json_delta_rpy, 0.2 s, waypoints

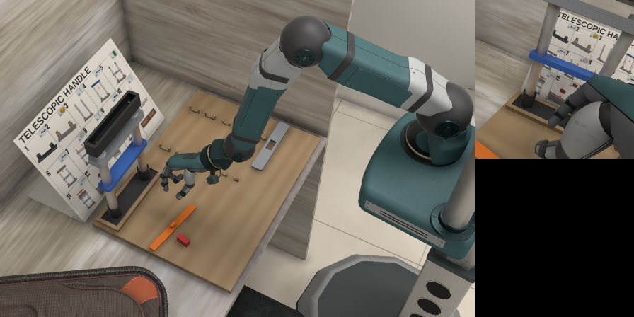R 569 305 133, 11 41 -91, 99 6 14, 12, tips 15 28 124, 16 66 125, 6 43 74. Base. Camera -82 989 1456, 34 -51 -79, -83 -56 1

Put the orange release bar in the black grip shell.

{"arm": {"position": {"x": -13.7, "y": 8.9, "z": -40.8}, "rotation": {"roll": 4.4, "pitch": 5.1, "yaw": -4.4}, "grip": 0.12, "thumb": {"thumb_x": 0.0, "thumb_y": 0.8, "thumb_z": -0.5}, "index": {"index_x": -0.1, "index_y": 0.3, "index_z": 0.0}, "middle": {"middle_x": -0.1, "middle_y": 0.0, "middle_z": -0.4}}, "base": {"forward": -0.1, "left": 0.0, "turn_left": 0.0}}
